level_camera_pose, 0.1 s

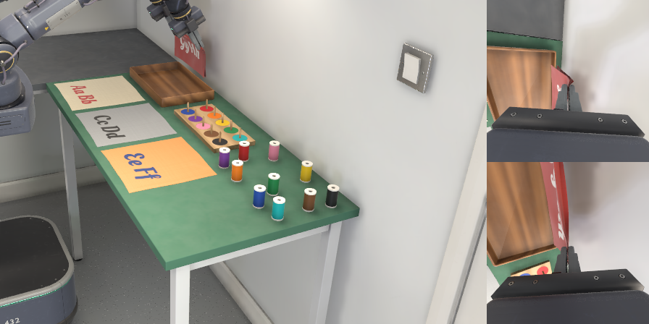R -112 653 1998, 43 87 23, 76 -49 42, 2. L -207 652 2174, 43 87 24, 76 -49 42, 2. Base. Camera 1617, 3 48 88, 100 -6 0
R472663750543587523576451542002 L448663794543587524576451542002 B500500500

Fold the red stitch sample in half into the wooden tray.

R473663750544587524576450542002 L449663794544587524576450541003
